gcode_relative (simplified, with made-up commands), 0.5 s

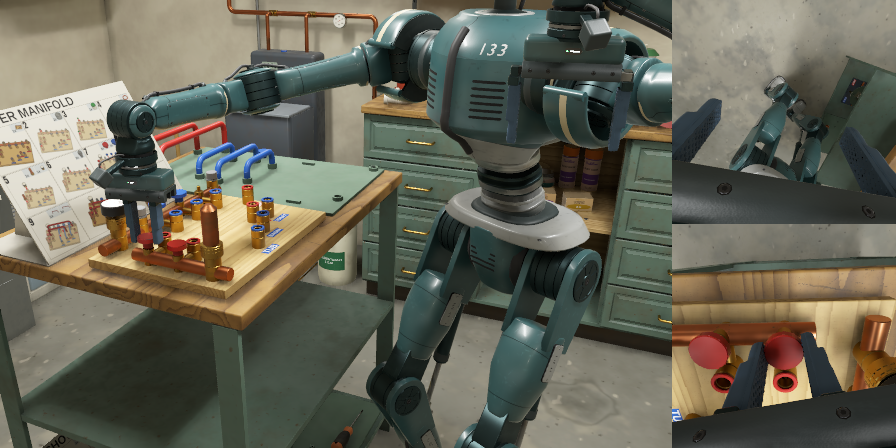R 613 -269 938, 0 1 -100, 65 -76 -1, 32. L 270 309 1186, 0 1 -100, 58 -82 0, 110. Base. Camera 968 781 1399, -55 -74 -39, -81 59 0

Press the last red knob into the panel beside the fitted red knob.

T1 G91 G1 X0.2 Y0.1 Z-11.9 A0.0 B0.0 C0.0 S22.3
